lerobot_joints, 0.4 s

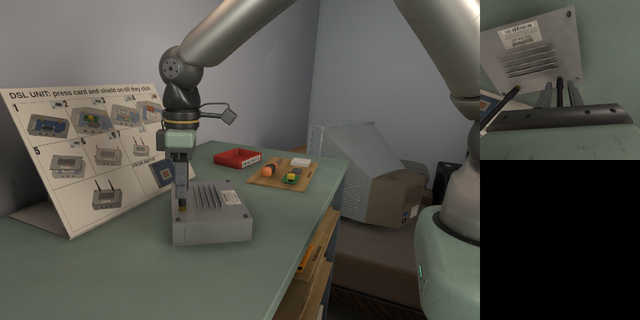R joints -32 37 -20 94 15 52 156, 567 163 92, 0 0 -100, -49 87 0, 30. Torso joints 476. Base. Camera 228 651 322, 39 -88 -28, -91 -42 4
{"j1.pos": -31.6, "j2.pos": 36.7, "j3.pos": -20.1, "j4.pos": 94.3, "j5.pos": 15.2, "j6.pos": 51.7, "j7.pos": 156.4, "grip.pos": 27, "t1.pos": 475.9, "forward.pos": 0.0, "left.pos": 0.0, "turn_left.pos": 0.0}

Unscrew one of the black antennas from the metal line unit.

{"j1.pos": -30.5, "j2.pos": 36.5, "j3.pos": -18.5, "j4.pos": 94.3, "j5.pos": 14.0, "j6.pos": 51.5, "j7.pos": 151.0, "grip.pos": 0, "t1.pos": 475.9, "forward.pos": 0.0, "left.pos": 0.0, "turn_left.pos": 0.0}
